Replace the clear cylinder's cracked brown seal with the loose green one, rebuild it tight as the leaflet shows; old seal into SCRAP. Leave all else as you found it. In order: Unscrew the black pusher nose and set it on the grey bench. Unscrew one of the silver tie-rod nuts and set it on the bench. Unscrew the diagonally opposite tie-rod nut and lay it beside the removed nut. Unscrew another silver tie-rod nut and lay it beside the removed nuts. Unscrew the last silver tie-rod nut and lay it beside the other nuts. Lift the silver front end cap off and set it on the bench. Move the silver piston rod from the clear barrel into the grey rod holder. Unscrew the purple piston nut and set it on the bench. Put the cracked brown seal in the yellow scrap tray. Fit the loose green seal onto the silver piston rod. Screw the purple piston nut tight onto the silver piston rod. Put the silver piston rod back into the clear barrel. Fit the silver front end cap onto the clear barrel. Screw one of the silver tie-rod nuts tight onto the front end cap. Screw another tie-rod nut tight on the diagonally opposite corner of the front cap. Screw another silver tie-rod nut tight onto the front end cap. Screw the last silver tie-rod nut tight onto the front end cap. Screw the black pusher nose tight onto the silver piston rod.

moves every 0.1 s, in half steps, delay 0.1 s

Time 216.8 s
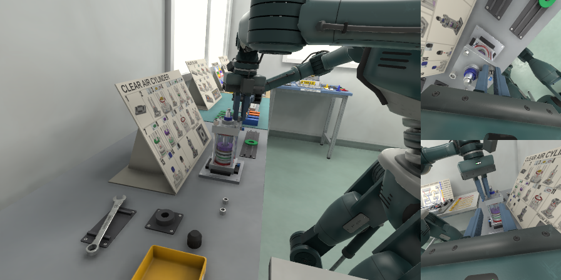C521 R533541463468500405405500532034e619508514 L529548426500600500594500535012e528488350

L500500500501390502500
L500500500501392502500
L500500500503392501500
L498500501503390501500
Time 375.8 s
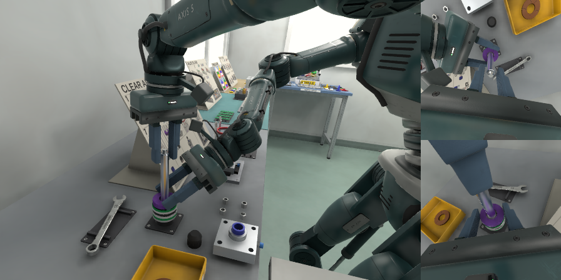C521 R483573357423555466459500591047e552513439 L485552359499600500410499456025e530479300

L499500498499616498500e498506501
L500502500499618498500
L500500500500618500500e501502497
L499502498500616500500
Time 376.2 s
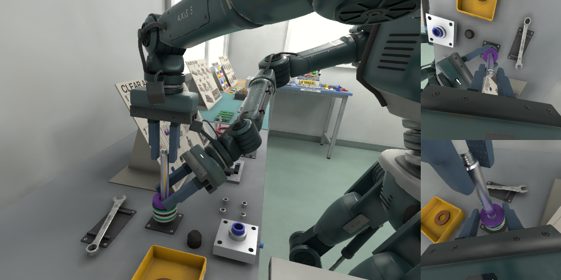C521 R483573357423555466459500591047e552513439 L485552359500600500410500543025e530481300

L498500501498616501500
L500502500497618499500e500504500
L500502500499616498500
L500500500499618498500e500500500
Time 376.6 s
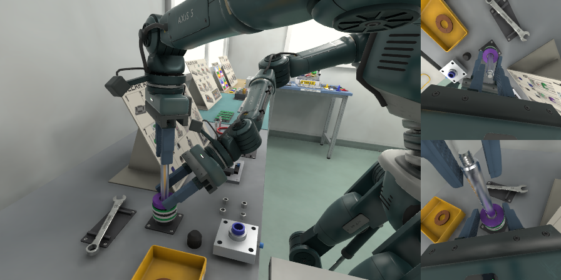C521 R483573357423555466459500591047e552513439 L485552359500600500476500597025e530482300

L499500498499590498500
L500500500500542500500
L500502500
L500500500500502500500
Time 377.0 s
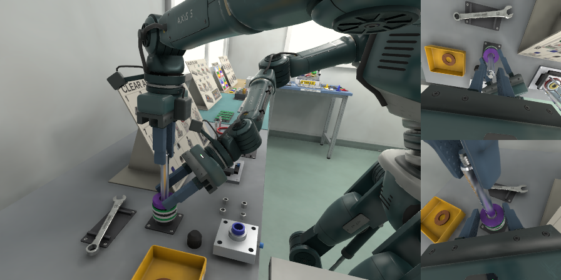C521 R483573357423555466459500591047e552513439 L485552359500600500528500596025e530482299

L500500500500500500500
L498500501500500500475
hold
hold
